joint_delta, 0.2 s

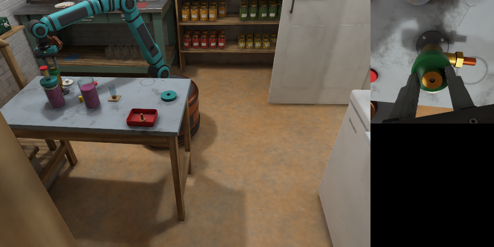R joints 42 14 82 0 84 122, 616 -493 968, 0 0 -100, 29 -96 0, 35. Base. Camera 2001 437 1674, -78 -10 -62, -9 99 -6

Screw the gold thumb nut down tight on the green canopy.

R500501499500501507468 B500500500
